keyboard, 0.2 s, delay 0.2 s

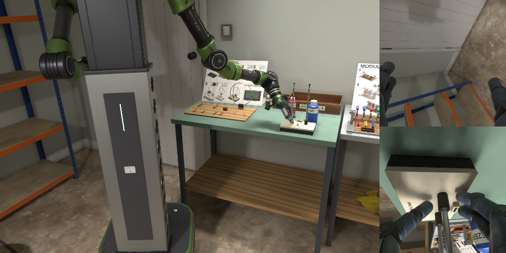R 496 574 1451, 55 83 -12, 29 -6 96, 33, tips 0 -23 145, 12 26 147, -12 29 146. L -497 407 1617, 3 50 87, -2 87 -50, 126, tips 0 75 145, 12 -74 147, -12 -74 147. Base. Camera 1367, -2 37 93, 100 6 0

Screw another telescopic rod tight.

R> a8 r12 w2 x5 index 0 -1 0
